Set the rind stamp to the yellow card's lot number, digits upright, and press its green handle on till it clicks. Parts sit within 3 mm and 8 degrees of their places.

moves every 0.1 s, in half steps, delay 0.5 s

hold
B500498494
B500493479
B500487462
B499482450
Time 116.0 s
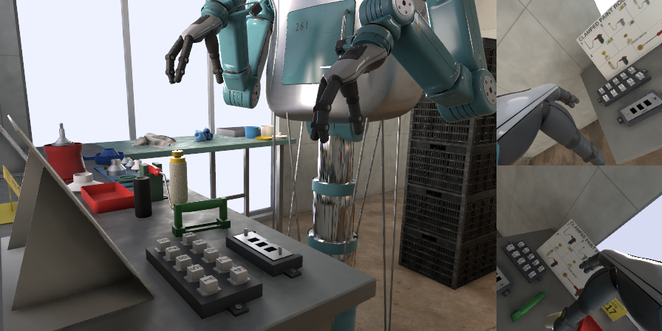C511 R476491451500600500429500430096t515488623i521606624m504606625e498497515 L540514396500600500571500570096t515512623i521394624m504394625e615502438

B499481448
B500484455
B500490469
hold
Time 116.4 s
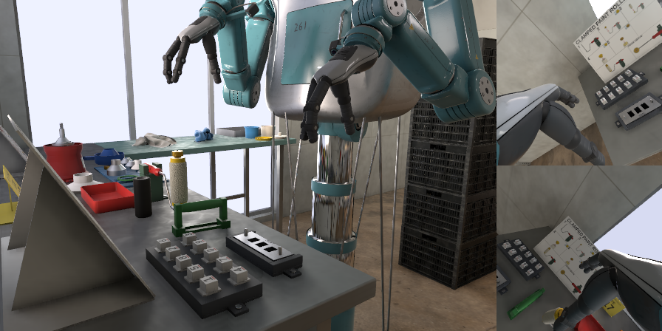C511 R473491456500600500426500433096t515488623i521606624m504606625e497497518 L534515398500600500574500567096t515512623i521394624m504394625e612502438

hold
hold
hold
hold
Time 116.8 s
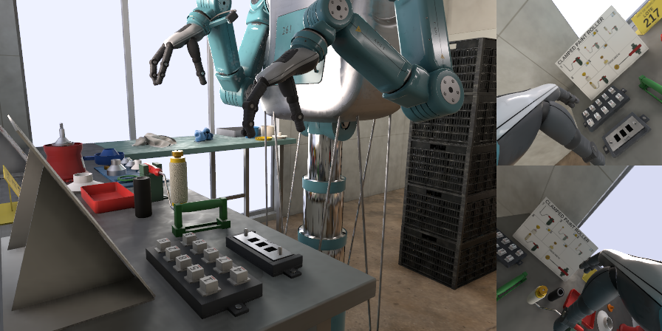C511 R461491477500600500417500445096t515488623i521606624m504606625e495497534 L513514410500600500583500555096t515512623i521394624m504394625e596502437

hold
hold
Lm500501500
L494504499t500494501i500506501m500506500
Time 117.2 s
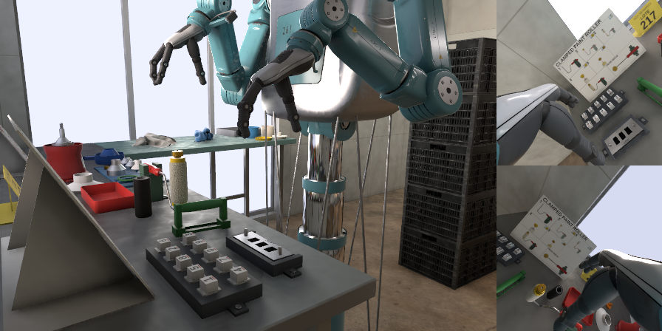C511 R461491477500600500416500445096t515488623i521606624m504606625e495497536 L513515410500600500584500555096t515512623i521394624m504394625e594502437

L488510498t500489501i500511501m500512500
L480516494t500488501i500512501m500512500
L476520494t500487500i500512500m500512500
L472524494t500488500i500511500m500512500
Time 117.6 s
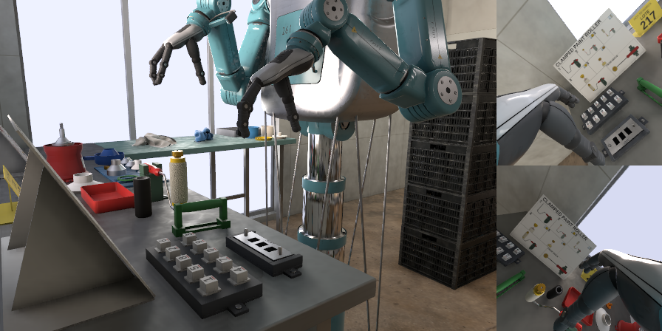C511 R461491477500600500416500445096t515488623i521606624m504606625e495497536 L512514410500600500584500555096t515512623i521394624m504394625e594502437

L466528491t500488500i500511500m500512500
L461532488t500487500i500511500m500512500
L456536488t500489500i500511500m500512500
L453538486500498500500t500490500i500512500m500512500
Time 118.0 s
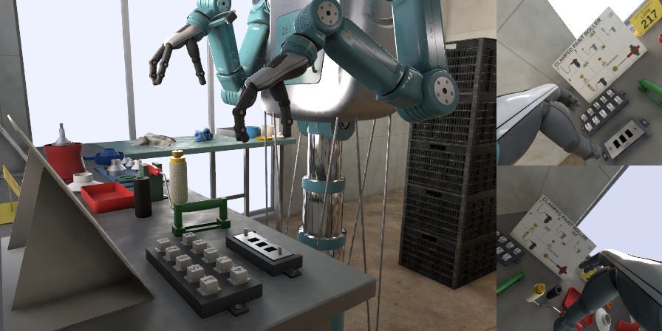C511 R461491477500600500416500445096t515488623i521606624m504606625e495497536 L509517409500600500584500555079t515500624i521407626m504406625e593502437

L451540485t500491500i500506500m500505500
L450540487t500498500i500506500m500505500e468496492
L452540488499500502500t500497500m500503500e472492476
L453540486t500498499i500504499m500502499e471490478
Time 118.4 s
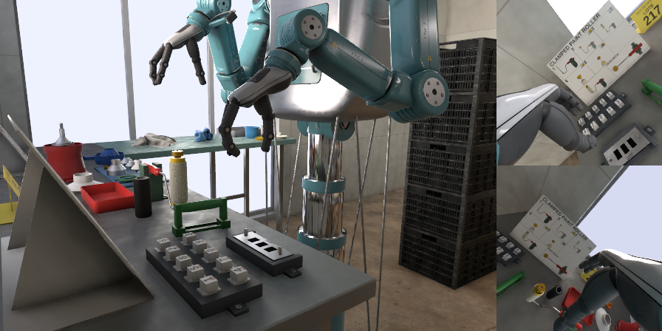C511 R461491477500600500416500445096t515488623i521606624m504606625e495497536 L502523407500600500584500555050t515485625i521421626m504421625e588502437

L453542486t501487497i500509498m500504499e466490487
L452542488t500499500i500501500m500501500e465488481
L454542489499498502500t500494499i500504499m500503500e464486478
L456544488t499504502i500495501m500499501e464486483
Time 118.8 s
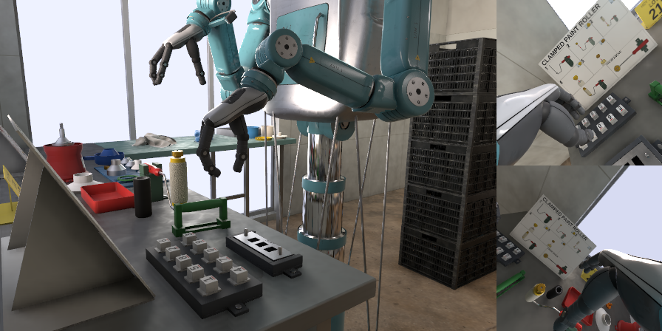C511 R461491477500600500416500445096t515488623i521606624m504606625e495497536 L491532405501600500583499555032t515477625i521430626m504430625e580502436

L458546489e462484482
L464546490t500504501i500496501e465484486
L471544491m500499500e468484487
L478542495e473486488
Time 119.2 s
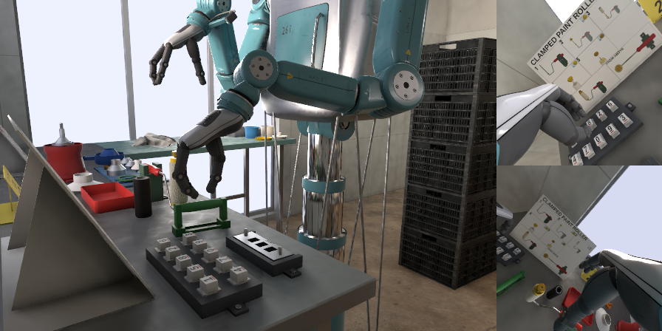C511 R461491477500600500416500445096t515488623i521606624m504606625e495497536 L481541402501600500583499556022t516471623i521436625m504433625e573499432

L485538494
L491532495
L496528500
L497526501
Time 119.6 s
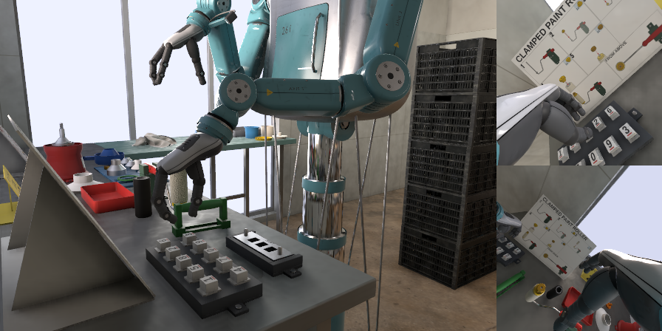C511 R461491477500600500416500445096t515488623i521606624m504606625e495497536 L473551399500600500583500556026t515474625i521432625m504433626e565496428

L500526500
L500524500
L500522500
L500518500
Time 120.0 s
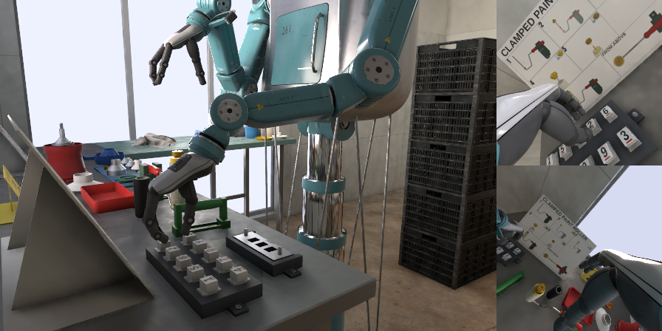C511 R461491477500600500416500445096t515488623i521606624m504606625e495497536 L470559398500600500583500556027t515474625i521432625m504432625e560493427

L500514500
hold
hold
hold
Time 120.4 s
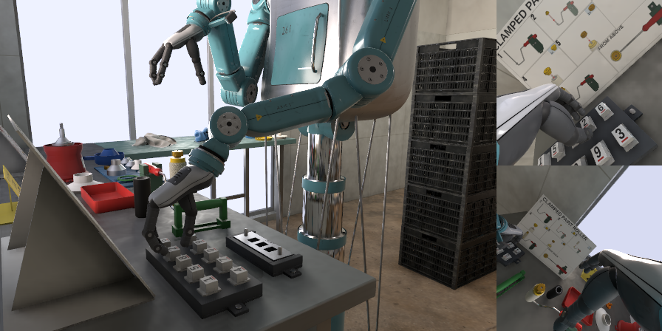C511 R461491477500600500416500445096t515488623i521606624m504606625e495497536 L470564398500600500583500556027t515474625i521432625m504432625e557493428

Lt500494500i500505500m500505500
hold
Lt500494500i500506500m500505500
Lt500495500i500506500m500506500
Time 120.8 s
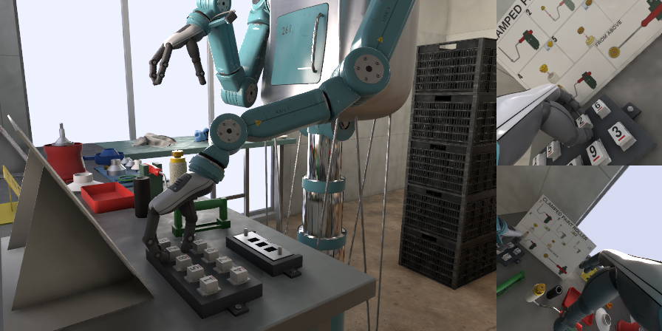C511 R461491477500600500416500445096t515488623i521606624m504606625e495497536 L470566398500600500583500556027t515474625i521432625m504432625e556493429

Lt500499500i500501500m500501500
Lt500494498i500503499m500501499
L502502501t501489496i500506497m500502498
Lt501487496i499508497m500504498
L500496500
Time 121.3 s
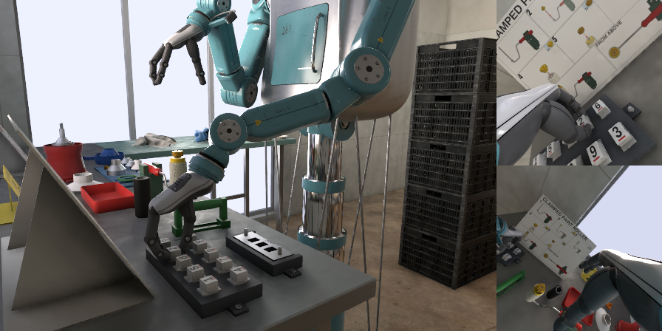C511 R461491477500600500416500445096t515488623i521606624m504606625e495497536 L470566398500600500583500556018t515470625i521437626m504436626e556493429

L500490500i499509498m500505499
L500482500
L500472500
L508462502
L523450503
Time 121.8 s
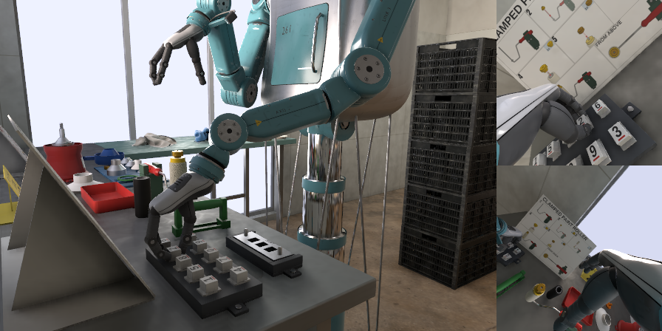C511 R461491477500600500416500445096t515488623i521606624m504606625e495497536 L470566398500600500583500556016t516468624i521438625m504437625e556493429

L550456509
L578476515
L598492521
L604498522e608510497
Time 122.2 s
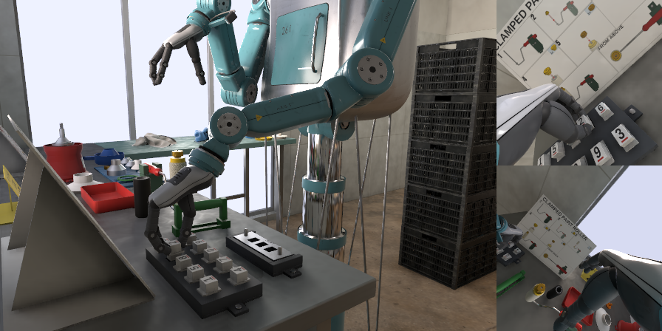C511 R461491477500600500416500445096t515488623i521606624m504606625e495497536 L470563398500600500583500556015t515468624i521438626m504438626e558493428

L605500520
L604502522
L593508518
L574520515
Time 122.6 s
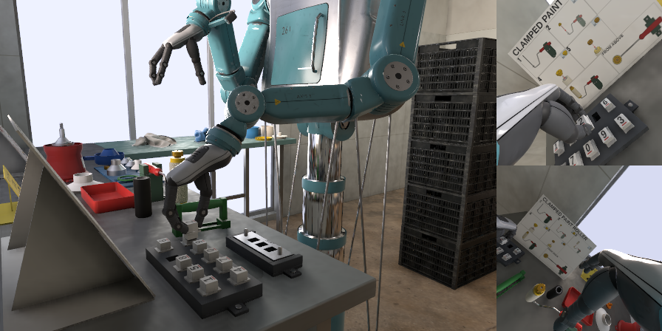C511 R461491477500600500416500445096t515488623i521606624m504606625e495497536 L480554400500600499583501556015t515468624i521438626m504438626e571497427

L547530509
L523534503
L506526501
L499514502
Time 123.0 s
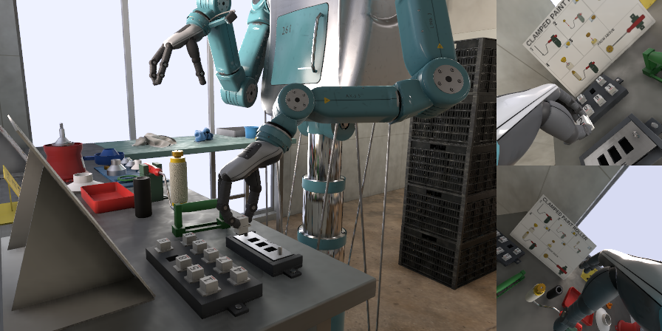C511 R461491477500600500416500445096t515488623i521606624m504606625e495497536 L502554405500600499583501556015t515468624i521438626m504438626e594498427

hold
L500500500
hold
hold
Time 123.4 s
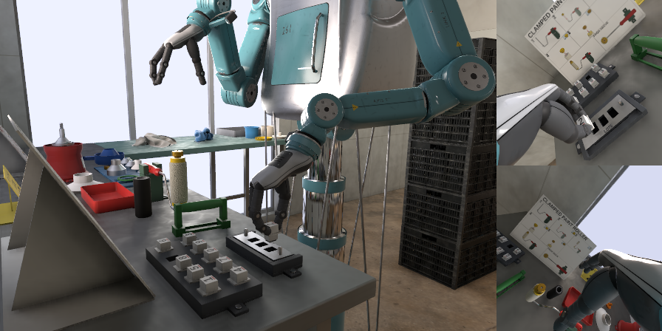C511 R461491477500600500416500445096t515488623i521606624m504606625e495497536 L513559407500600500583500556015t515468624i521438626m504438626e604497429

L501504498499502502500
L498508499495504504500
L498508499
L500506500
L500506500
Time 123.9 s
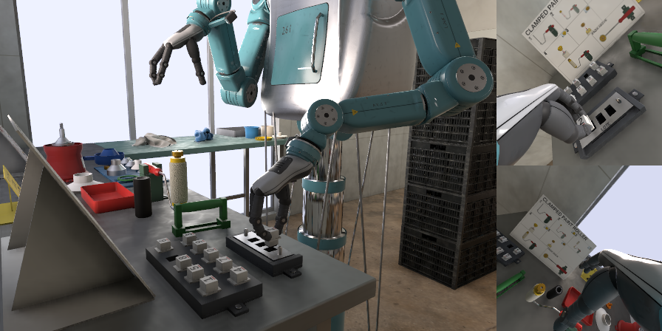C511 R461491477500600500416500445096t515488623i521606624m504606625e495497536 L513561407500600500583500556015t515468624i521438626m504438626e604497430

L500508500
L498506499t500489497i500508497m500504498
L500506500
L500506500
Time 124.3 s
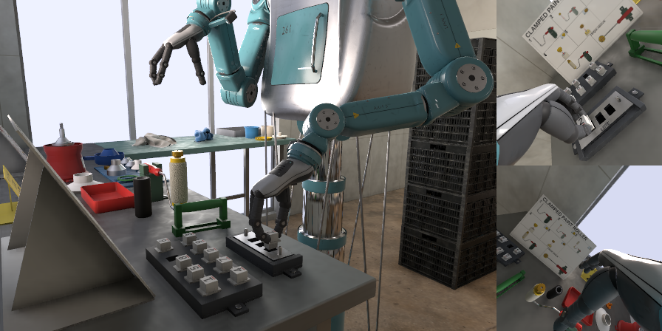C511 R461491477500600500416500445096t515488623i521606624m504606625e495497536 L513562407498600498584503555015t515468624i521438626m504438626e604497430

L500508500
L500510500
L500510500
hold
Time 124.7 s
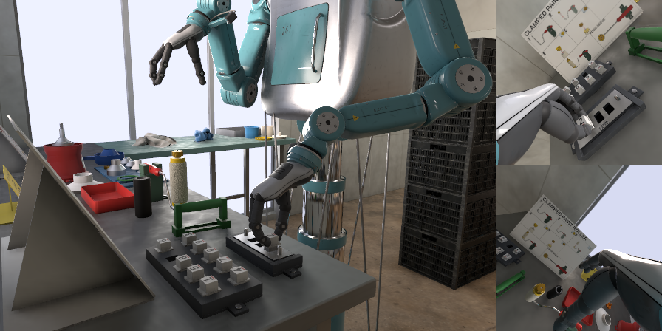C511 R461491477500600500416500445096t515488623i521606624m504606625e495497536 L513564406498600498584503555015t515468624i521438626m504438626e604497430

hold
hold
Lt500494499i500504499m500502499
Lt500499500i500501500m500501500
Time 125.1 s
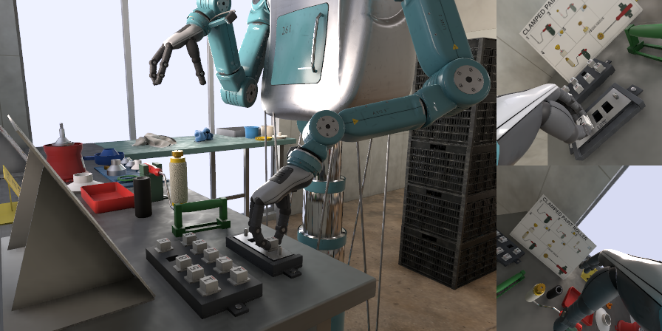C511 R461491477500600500416500445096t515488623i521606624m504606625e495497536 L513566407498600498584503555015t515468624i521438625m504438625e604498431

Lt500501500i500499500m500499500
Lt500501500i500498500m500498500
Lt500502500i500498500m500497500
Lt500503500i500497500m500497500
Lt500504500i500496500m500496500
hold
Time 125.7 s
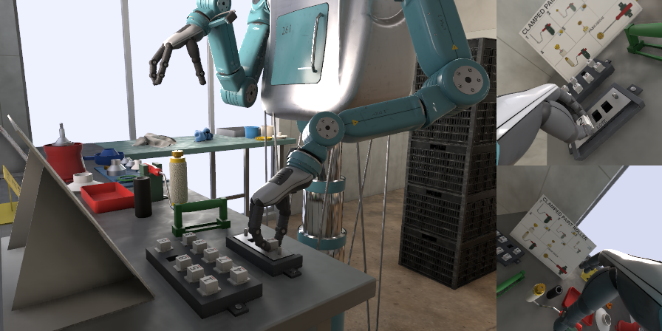C511 R461491477500600500416500445096t515488623i521606624m504606625e495497536 L513566407498600498584503555017t515469625i521438626m504438625e603498431

hold
hold
L500492500
L500478500
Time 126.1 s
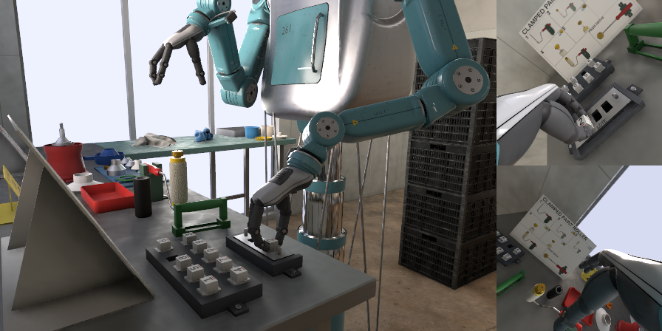C511 R461491477500600500416500445096t515488623i521606624m504606625e495497536 L513566406498600498584503555022t515472625i521435626m504435626e603498431

L494464490
L482456474
L467464451
L452480429503498499500
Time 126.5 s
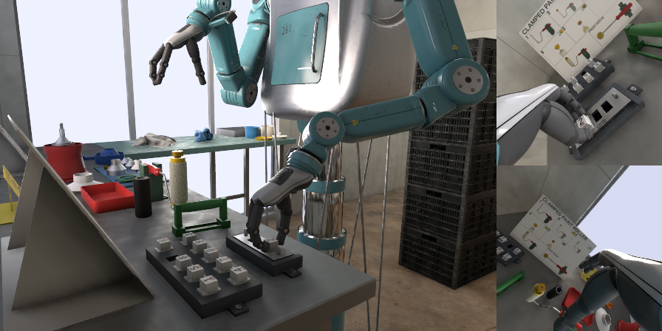C511 R461491477500600500416500445096t515488623i521606624m504606625e495497536 L513566407498600498584503555028t515475625i521432626m504432626e603498431

L441492416
L438496412501498498500
L441500412501498498500
L442502414503498499500
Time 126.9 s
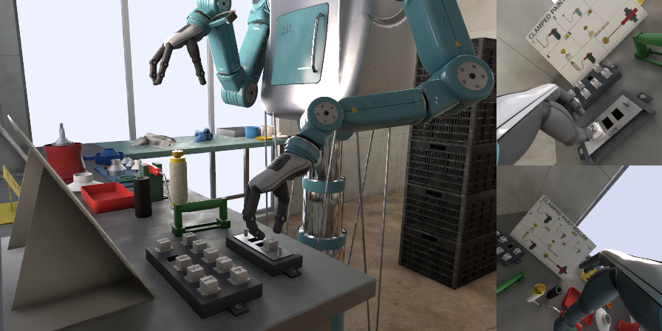C511 R461491477500600500416500445096t515488623i521606624m504606625e495497536 L510558403498600498584503555028t515475625i521432626m504432626e603497428

L450514428501498498500
L466534450
L481546472
L494542490
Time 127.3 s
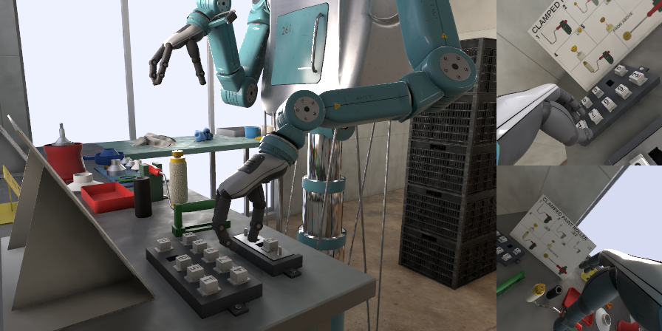C511 R461491477500600500416500445096t515488623i521606624m504606625e495497536 L498557385499600499583501556028t515475625i521432626m504432626e590494419

L500528500
hold
hold
L500500500
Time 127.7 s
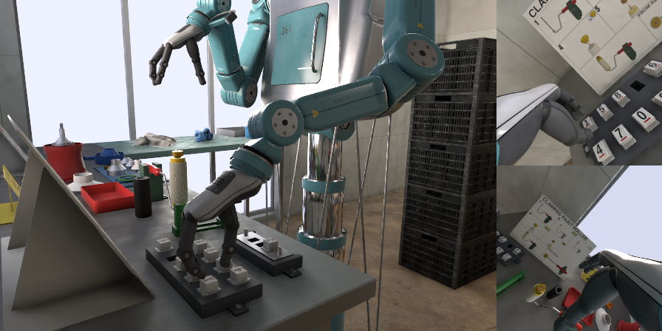C511 R461491477500600500416500445096t515488623i521606624m504606625e495497536 L489561372500600500582499557028t515475625i521432626m504432626e572490414

hold
Lt500495500i500504500m500503500
Lt500492500i500506500m500506500
Li500506500
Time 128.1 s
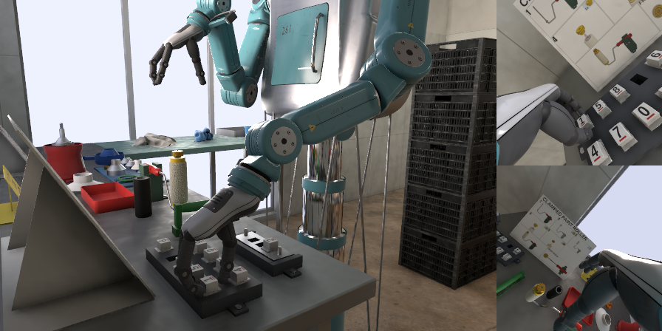C511 R461491477500600500416500445096t515488623i521606624m504606625e495497536 L488566371500600500582500557028t515475625i521432626m504432626e567489415

Lt500494500i500506500m500506500
Lt501498499i500502499m500501499
Lt501493498i500504499m500502499
Lt501488496i500506497m501503498
Lt501486496i499508498
Li499508497m500504498
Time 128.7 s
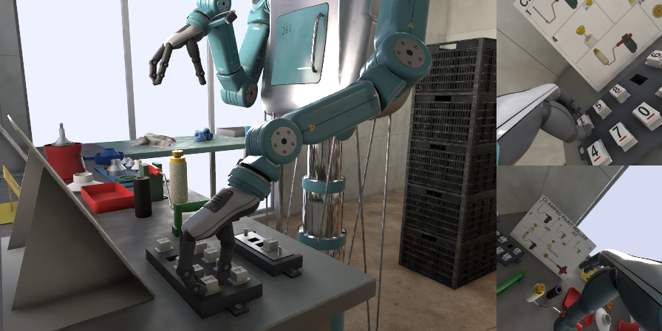C511 R461491477500600500416500445096t515488623i521606624m504606625e495497536 L488566371500600500582500557018t515469625i521437626m504436626e567489415

L500494500
L500488500i500509497
L500476500
L502466501
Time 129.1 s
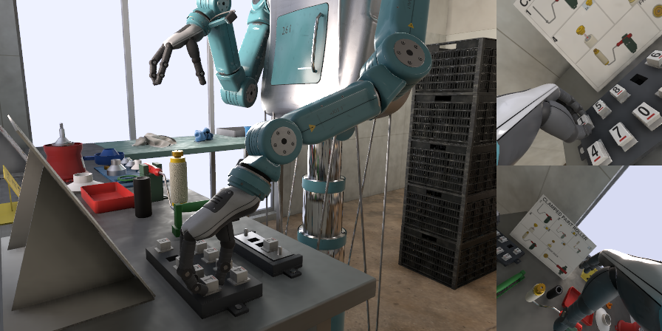C511 R461491477500600500416500445096t515488623i521606624m504606625e495497536 L488566371500600500582500557016t515468625i521438626m504437625e567489415

L509454514
L518450535
L530466562
L543486584e573522521
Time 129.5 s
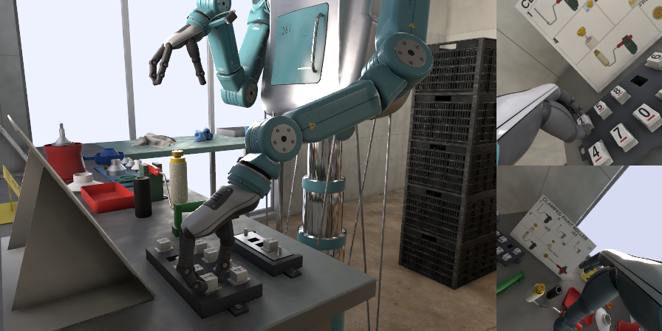C511 R461491477500600500416500445096t515488623i521606624m504606625e495497536 L488565371500600500582500557015t515468625i521438625m504437625e568489414

L548496596
L549500599
L547500598
L546502593
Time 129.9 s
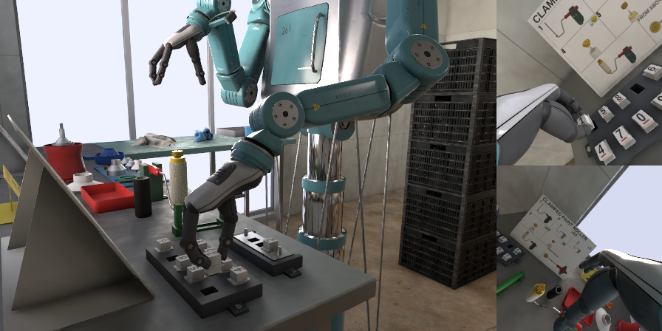C511 R461491477500600500416500445096t515488623i521606624m504606625e495497536 L490556374500600500582500557015t515468625i521438625m504437625e576490414

L540514578
L531526560
L518534535
L504532514
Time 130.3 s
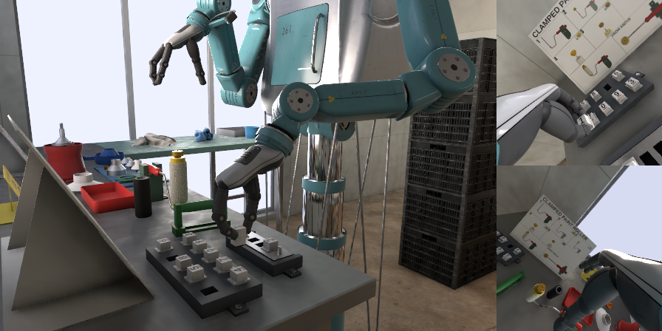C511 R461491477500600500416500445096t515488623i521606624m504606625e495497536 L500554393500600499582500557015t515468625i521438625m504437625e591495420

L501520503
hold
L500502500
hold
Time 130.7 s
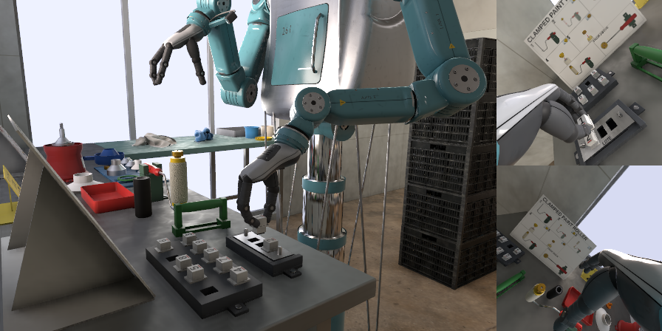C511 R461491477500600500416500445096t515488623i521606624m504606625e495497536 L508556410500600499582500557015t515468625i521438625m504437625e601498429

hold
L500502500500498500500
L500506500502494501500
L501508498502492501500
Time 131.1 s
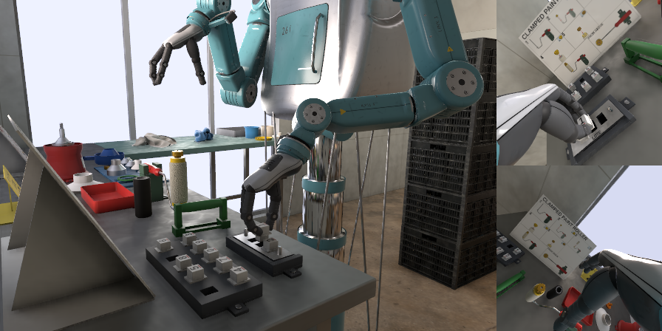C511 R461491477500600500416500445096t515488623i521606624m504606625e495497536 L509561412500600500582500557015t515468625i521438625m504437625e601499431

L499508497
L498506499
L500506500
L500506500
L500506500
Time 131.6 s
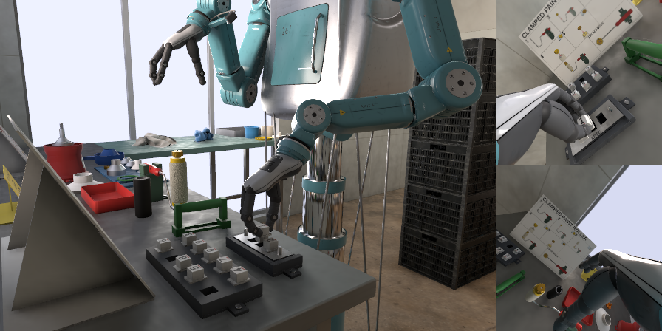C511 R461491477500600500416500445096t515488623i521606624m504606625e495497536 L509561412500600500581500558015t515468625i521438625m504437625e601499432

L500506500
L500508500
L500510500
L500510500
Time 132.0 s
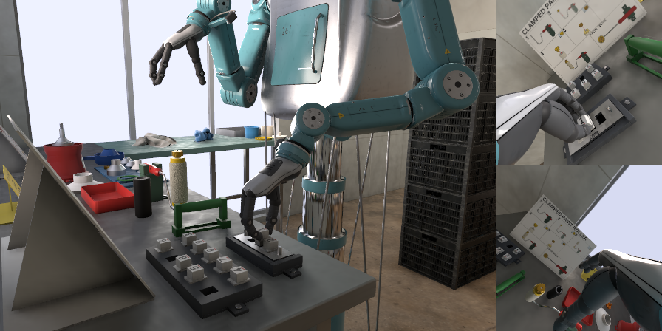C511 R461491477500600500416500445096t515488623i521606624m504606625e495497536 L509563412500600501580500560015t515468625i521438625m504437625e600500433

L500506500
hold
hold
Lt501493498i499504499m500502499
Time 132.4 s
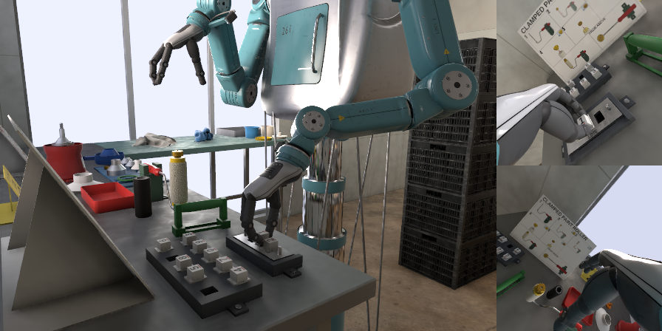C511 R461491477500600500416500445096t515488623i521606624m504606625e495497536 L509564412500600501580500560015t515468625i521438625m504437625e600500433

Lt500499500i500501500m500501500
Lt500501500i500499500m500499500
Lt500502500i500498500m500498500
Lt500502500i500498500m500497500
L500502500t500502500i500497500m500497500
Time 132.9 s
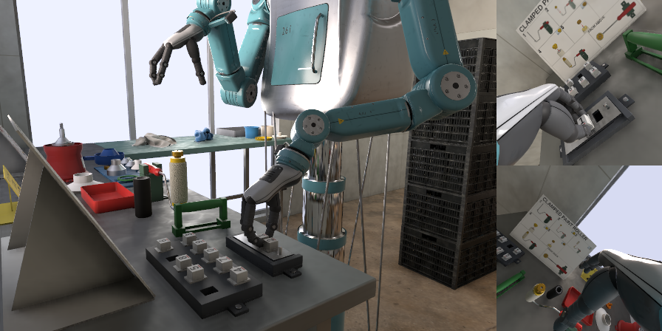C511 R461491477500600500416500445096t515488623i521606624m504606625e495497536 L509566412500600501580500560015t515468625i521438625m504437625e599500434

Lt500504500i500497500m500497500
hold
hold
Lt501501500i500499500m501500500
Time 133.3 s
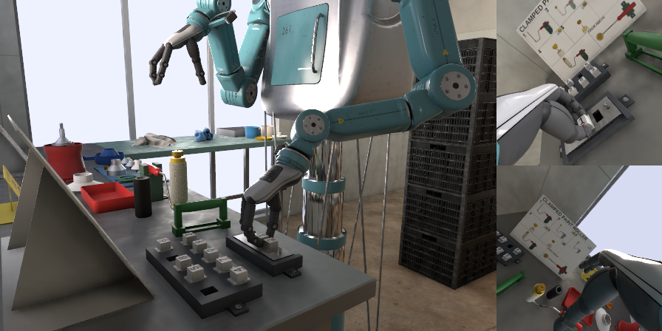C511 R461491477500600500416500445096t515488623i521606624m504606625e495497536 L509566412500600501580500560020t514470625i521436626m503435625e599500434

L500492500
L500478500
L495464493
L485458476500502500500
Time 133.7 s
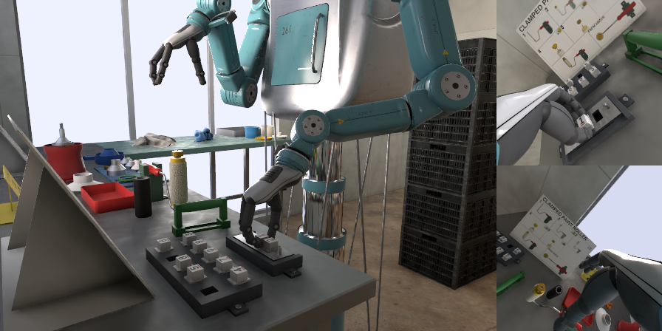C511 R461491477500600500416500445096t515488623i521606624m504606625e495497536 L509566412500600500580500560026t514474625i521433626m503432625e599500434

L470462454
L455478432500504500500
L447494422
L445502416500504500500
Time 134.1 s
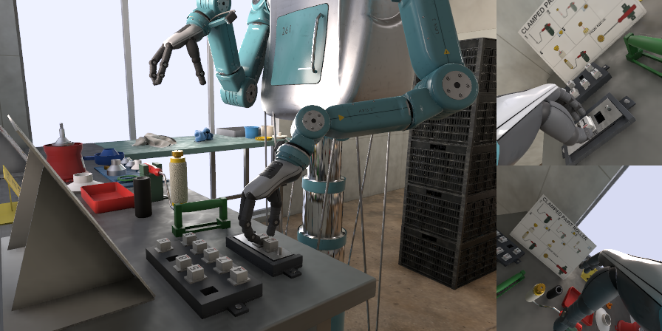C511 R461491477500600500416500445096t515488623i521606624m504606625e495497536 L509563412500600500580500560027t515474625i521432626m504432625e600500433

L454514430
L468534453500502500500
L483544477
L495540493
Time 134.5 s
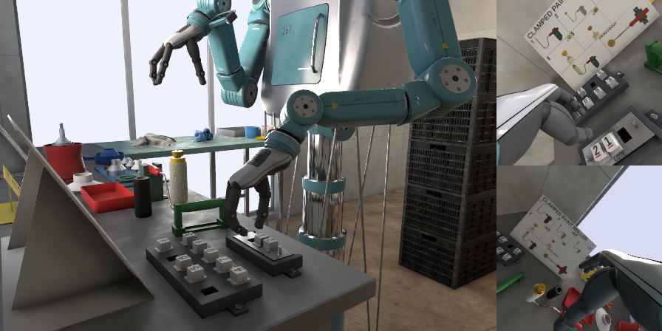C511 R461491477500600500416500445096t515488623i521606624m504606625e495497536 L501557401500600500581500558027t515474625i521432626m504432625e595498427

L501526498
L502512501
hold
hold
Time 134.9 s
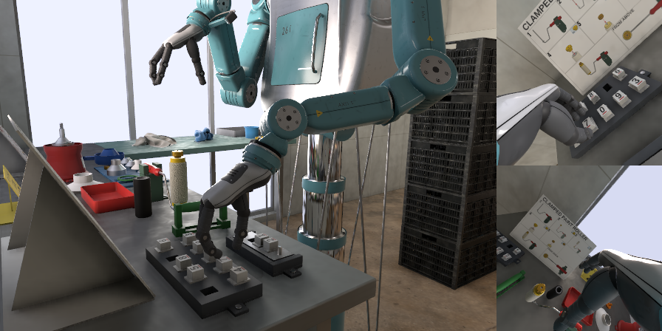C511 R461491477500600500416500445096t515488623i521606624m504606625e495497536 L493562388500600501582499557027t515474625i521432626m504432625e582495420

Lt500493500i500506500m500505500
hold
Li500506500m500505500
Lt500499500i500504500m500505500
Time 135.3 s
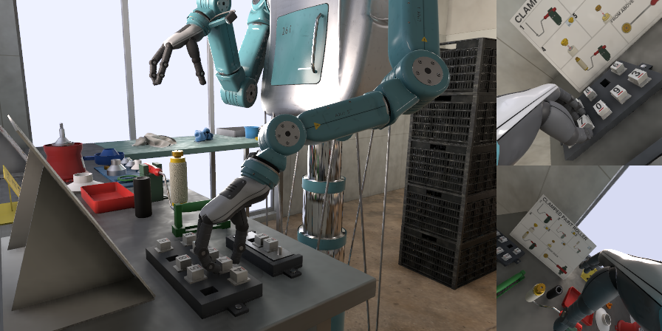C511 R461491477500600500416500445096t515488623i521606624m504606625e495497536 L493566387500600501582500557027t515474625i521432626m504432625e579495421

Lt500496499i500503499m500501500
Lt501491497i499505498m500501499
Lt501485495i499507497m500502498
hold
L500498500i500509497m500504498
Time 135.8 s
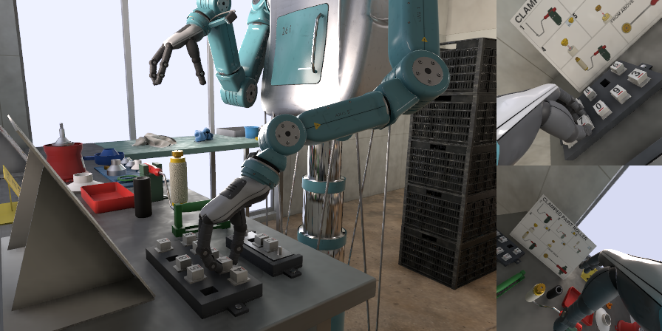C511 R461491477500600500416500445096t515488623i521606624m504606625e495497536 L493566387500600501582500557018t515469625i521437626m504437625e579495421

L500492500t501489497
L500482500
L500472500m500504499
L501462507e517494489
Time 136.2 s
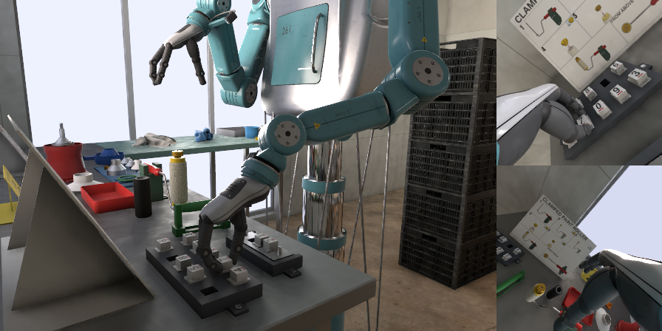C511 R461491477500600500416500445096t515488623i521606624m504606625e495497536 L493566387500600501582500557016t515468624i521437625m504437625e579495421

L507452520
L517454541
L528474570
L536490590
